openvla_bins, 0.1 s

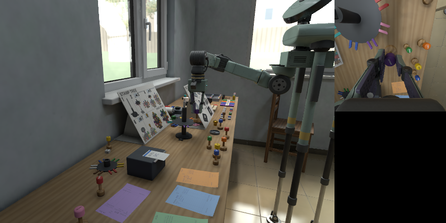R 148 -11 1023, 1 97 25, 92 9 -38, 23. Base. Camera 436, 0 -97 -25

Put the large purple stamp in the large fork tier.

120 128 126 128 128 128 0 128 128 128
